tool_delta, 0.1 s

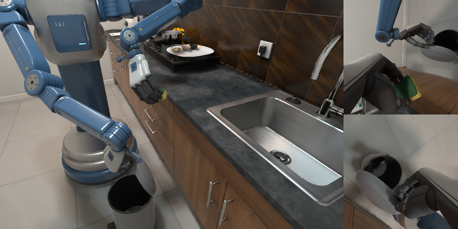R -198 691 676, 31 64 70, -72 64 -27, 6, tips 21 61 176, 30 91 177, 5 85 177, -18 84 173, -39 88 155. L -85 422 827, 58 81 12, 14 -25 96, 47, tips 22 -30 178, 30 -99 179, 5 -98 178, -18 -93 173, -39 -94 155. Camera 1280, 0 54 84, 100 0 0

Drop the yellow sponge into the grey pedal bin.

R500500501500500500494t501503499i500498500m500499500r500500500l500501500 L555485497498487510485t500493499i500503499m500501500r500502499l500500500
